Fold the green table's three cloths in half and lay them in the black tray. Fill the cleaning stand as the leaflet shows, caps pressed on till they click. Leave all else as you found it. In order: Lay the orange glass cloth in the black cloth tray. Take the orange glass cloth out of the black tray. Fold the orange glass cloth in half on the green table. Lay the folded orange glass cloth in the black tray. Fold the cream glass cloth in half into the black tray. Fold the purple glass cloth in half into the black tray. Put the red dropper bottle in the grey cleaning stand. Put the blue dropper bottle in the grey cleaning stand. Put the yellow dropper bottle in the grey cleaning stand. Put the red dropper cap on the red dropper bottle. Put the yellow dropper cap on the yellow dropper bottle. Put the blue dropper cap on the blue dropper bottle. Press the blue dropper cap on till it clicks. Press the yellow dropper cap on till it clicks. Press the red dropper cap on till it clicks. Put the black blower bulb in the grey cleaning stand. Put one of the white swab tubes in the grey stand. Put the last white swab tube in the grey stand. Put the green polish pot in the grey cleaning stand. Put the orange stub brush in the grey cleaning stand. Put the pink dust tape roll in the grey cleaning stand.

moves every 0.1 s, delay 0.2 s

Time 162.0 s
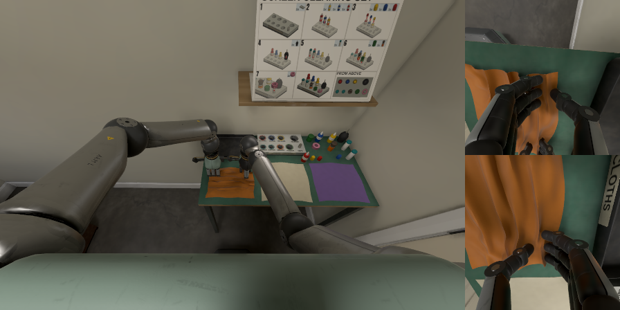C554 R521690360500600502500498600015t500477645i523507647m500509647r477508647e552627273 L481690360500600498500502600011t500522645i523492647m500493647r477493647e437576318 E500554

Rm500495500r500495500 Li500505500m500504500
Ri500499499m500497500r500498499 Lt500495499i500501499m500501499r500502499
Rt500506498i500497498m500499499r500497498 Lt500491498i500502498m500503498r500503498
Rt500509497i500496498m500498498r500496497 Lt500490497i500502498m500503498r500503498
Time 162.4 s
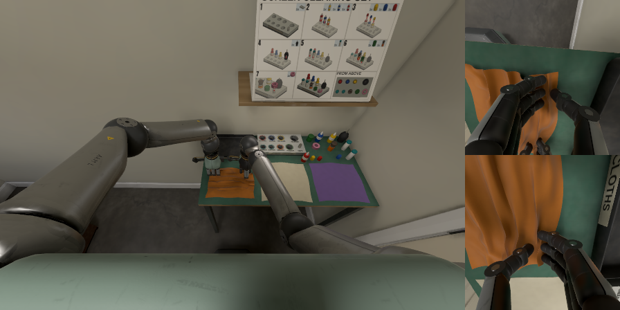C554 R521690360500600502500498600010t500476645i523501647m500504647r477503648e552627273 L481690360500600498500502600006t500522645i523498647m500498647r477498647e437576318 E500554

Rt500510497m500498498r500496498
hold
Li500501500
Rm500498500
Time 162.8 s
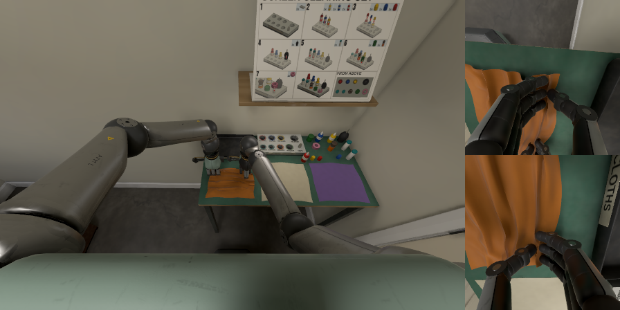C554 R521690360500600502500498600001t500483643i523497645m500501645r477499645e552627273 L481690360500600497500503600000t500517644i523500645m500500646r477501645e438576317 E500554

Rr500499500
R500499499
hold
Rr500499500
hold
hold
Rr500499500
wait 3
R500497499t500503499 L500497498
R500494500 L500494499501500500500
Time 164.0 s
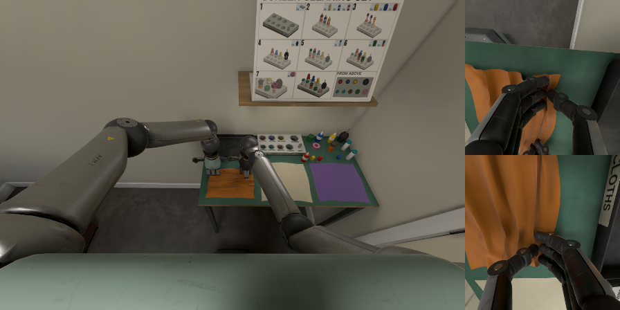C554 R521690360500600502500498600000t500485643i523497645m500501646r477498645e552627272 L481690359500600497500503600000t500516644i523501645m500499646r477502645e438576317 E500554

R500492500501500500500m500497499 L500491501502500500500
R500490501 L500490501502500500500i500501500
R501492500r500499500 L500491500
R500494500501500500500 L500494500501500500500m500504499
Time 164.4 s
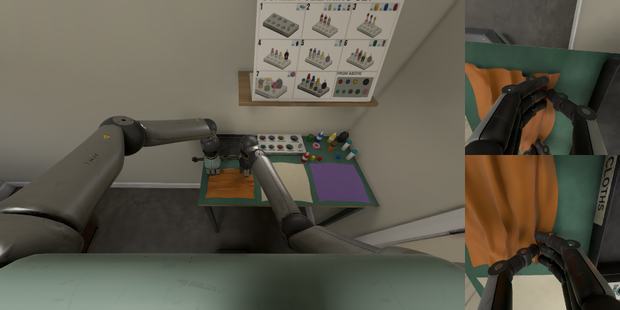C554 R521688360500600503500497600000t500485643i523497645m500502646r477497645e552627272 L480688360500600499500501600000t500515643i523501645m500499646r477502645e436575317 E500554

R500496500 L501496500t500496499r500501500
hold
hold
Lt500496499i500501500r500501500
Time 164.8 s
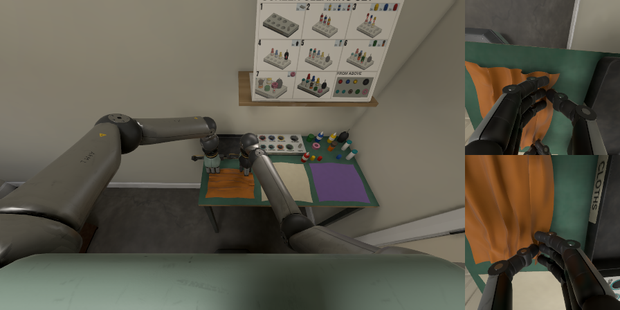C554 R521685361500600504500496600000t500485643i523497645m500502646r477496645e552627272 L480686360500600500500500600000t500515643i523501645m500499647r477502645e434574318 E500554

Lm500505498
hold
Lt500496499
L500499499501500500500r500501500
R501495503503500500500 L500495503503500500500m500506498
R501490508506500500500 L500491508506500500500i500501500
R500485512508500500500 L500486511510500500500
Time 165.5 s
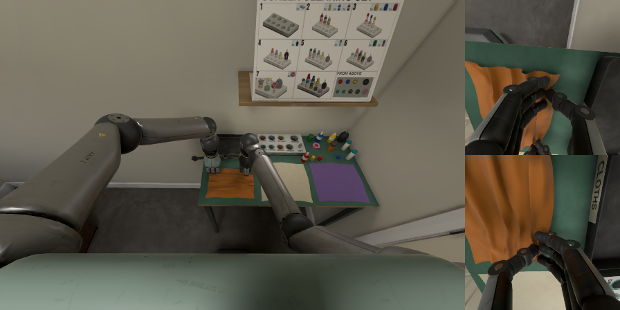C554 R521685361500600504500496600000t500485643i523497645m500502646r477496645e552627272 L480685360500600501500499600000t500514644i523502645m500498647r477503645e434573318 E500554

R499482513510500500500 L500483512512500500500t500495499
R500480513512500500500 L500481512512500500500
R500480511512500500500 L500480511513500500500t500495498
R500480510512500500500 L500480510513500499500i500501500
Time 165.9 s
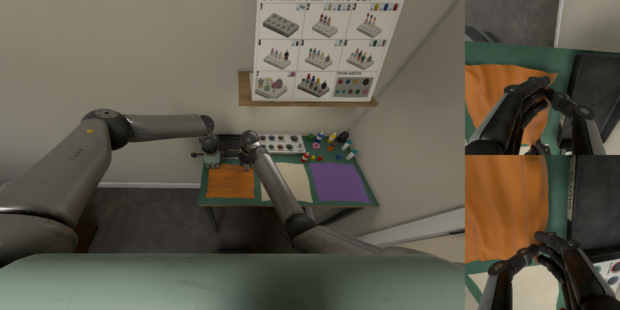C554 R521679367500598517500483598000t500485643i523497645m500502646r477496645e555627272 L481679366500599516500484599000t500514644i523503645m500498648r477504645e429570318 E500554

R500480509512500500500 L499480510513500500500
R499480508512500500500 L500480508513500500500
R499482506512500500500 L500480506512500500500
R500485504510500500500 L500483505510500500500
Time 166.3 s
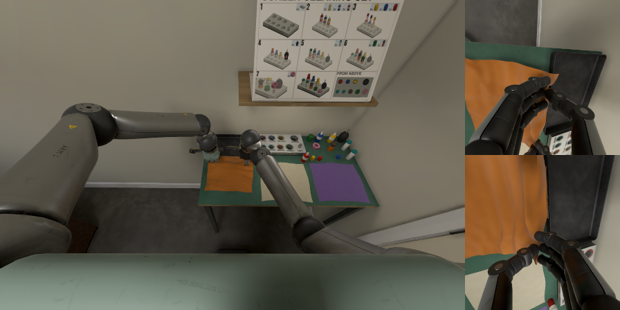C554 R521670372500594535500465594000t500485643i523497645m500502646r477496645e561628271 L480671372500594535500465594000t500513644i523504645m500498648r477504645e423566317 E500554

R500489502507500500500 L500489502507500500500e497494500
L500494500
R501498500 L500497500
hold
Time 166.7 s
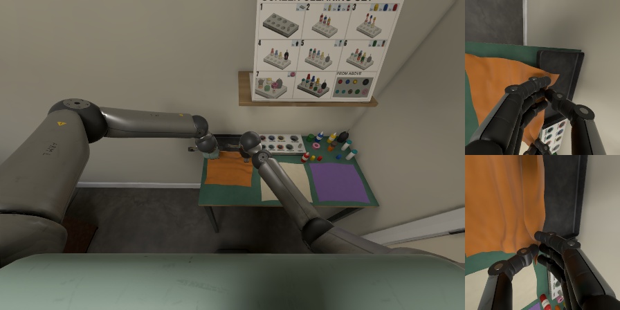C554 R521664374500588547500453588000t500485643i523497645m500502646r477496645e568629271 L480664374500588547501453588000t500512643i523504645m500498648r477504645e419563317 E500554

hold
hold
hold
R500494499503500500500 L500493500502500500500
R500489500507500500500 L500487502505500500500
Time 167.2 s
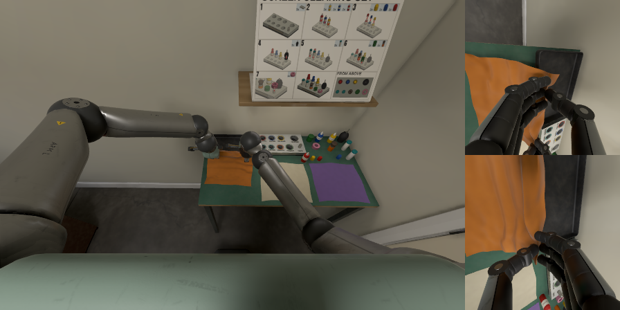C554 R521664374500588547500453588000t500485643i523497645m500502646r477496645e568628270 L480664374500588547501453588000t500512643i523504645m500498648r477504645e419562317 E500554

R500484502510500500500 L500481504507500500500
R500481503511500500500 L499477506508500500500
R500481505512499500500 L500475508509500500500
R500481507512499500500 L500477509509500500500
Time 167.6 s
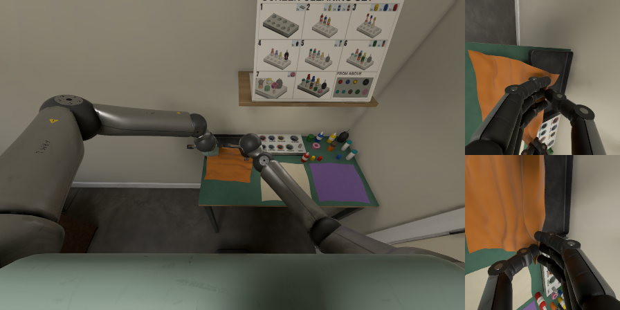C554 R521659375500582557500443582000t500485643i523497645m500502646r477496645e573628271 L480658376500584554501446584000t500512643i523504645m500498648r477504645e417560317 E500554

R499481509512500500500 L500478511508500500500
R499481510512500500500 L500478512507500500500
R500480511512500500500 L499478513506500500500
R500479513513500500500 L499478516506500500500e501490500
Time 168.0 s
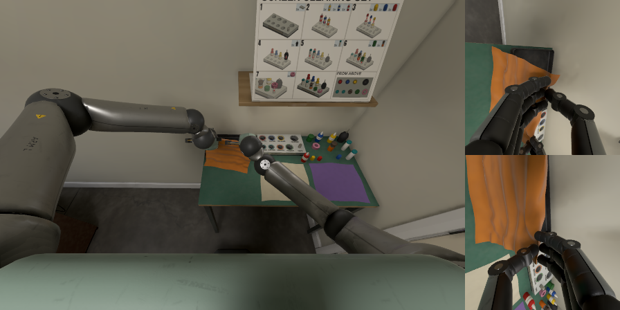C554 R520651379500571570500430571000t500485643i523497645m500502646r477496645e584624275 L480648381500577564501436577000t500512643i523504645m500498648r477504645e415556316 E500554

R500478516513500500500 L500479518505500499500e502488501
R500479519512500500500 L500482519505500499500e502491501
R500482521511500500500 L500486520505500500500e503497502
R500487522511500500500e499489515 L500491520504500500500
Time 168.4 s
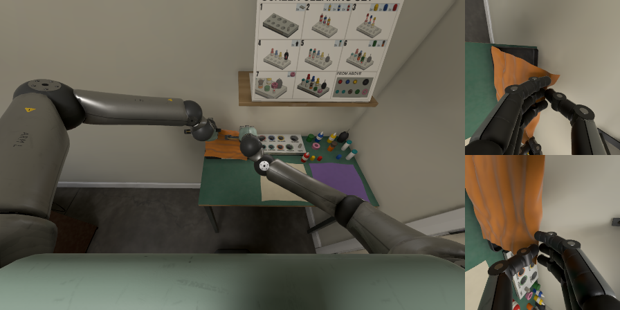C554 R520641387500556583500417556000t500485643i523497645m500502646r477496645e590617283 L479639389501572570500430572000t500512643i523504645m500498648r477504645e414551316 E500554

R500491523510500500500 L500494521504500500500
R501495523508500500500 L500496522503500500500
R500499523507500500500 L500499522502500500500t500497499
R500498525506500500500 L500498523502500500500
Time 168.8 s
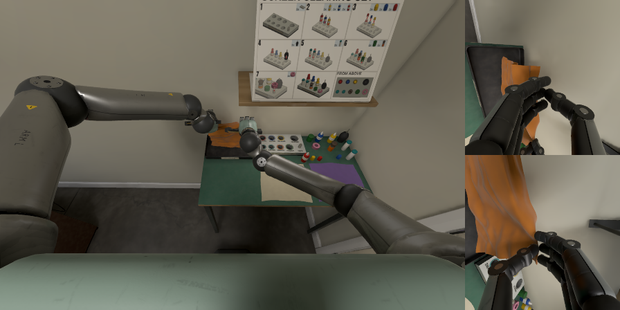C554 R520636397500543590500410543000t500485643i523497645m500502646r477496645e590612289 L479635399500567574500426567000t500512643i523504645m500499647r477504645e416550317 E500554

R500499523505499500500 L501499522502500500500
R500499521505499500500 L501499521502500500500i500496500m500502497r500496500
R500499516503500500500 L501499515502500500500
R501499511502500500500 L500498510t500499500i500495500m500501498r500495500
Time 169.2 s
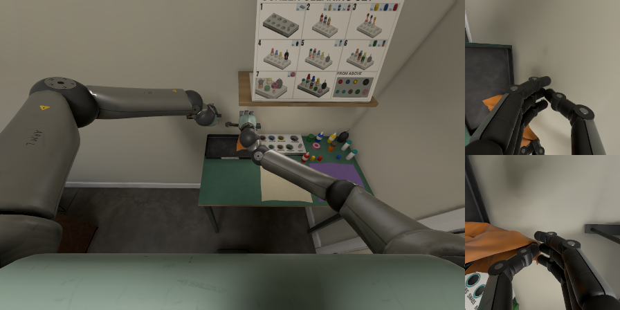C554 R520636408500535594500406535000t500485643i523497645m500502646r477496645e585611292 L479635409500566576500424566000t500512643i523504645m500498648r477504645e420551318 E500554

R500499504 Lt500502501i500496501m500501499r500496501
Lm500501499
hold
Lt500499500m500502499
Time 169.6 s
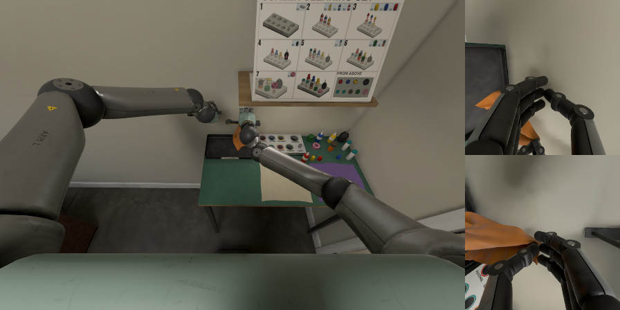C554 R520636413500533594500406533000t500485643i523497645m500502646r477496645e582610294 L479635413500565576500424565000t500512643i523499645m500496647r477499645e423552319 E500554

Lt500496498i500502499m500503498r500502499
hold
Lt500497499
L500499499t500502501i500498501m500501500r500499501
